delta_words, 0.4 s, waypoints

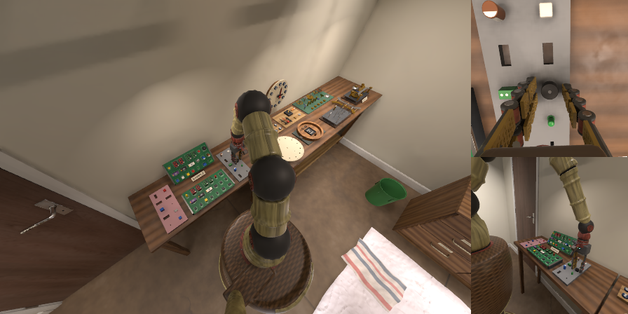R 14 921 653, 0 100 0, 78 0 62, 38. Base. Camera 959, 0 81 59, 100 0 0

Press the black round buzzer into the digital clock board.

R near 1 tipaway 0 close 22 B500500500
